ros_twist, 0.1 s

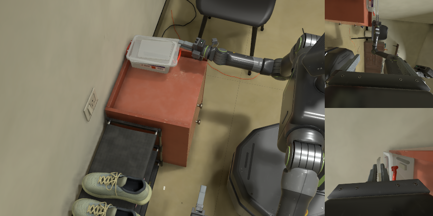R 624 -410 530, 98 -19 -2, -2 -1 -100, 10. L 370 331 569, 0 -100 0, 0 0 100, 110. Camera 366 824 1956, 15 -51 -85, -97 -25 -2

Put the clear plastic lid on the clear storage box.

right_twist: {linear: {x: 0.004, y: -0.079, z: -0.022}, angular: {x: -0.02, y: 0.01, z: -0.24}}
right_gripper: {position: 0.000}
left_twist: {linear: {x: 0.000, y: 0.000, z: 0.000}, angular: {x: 0.00, y: 0.00, z: 0.00}}
left_gripper: {position: 0.110}
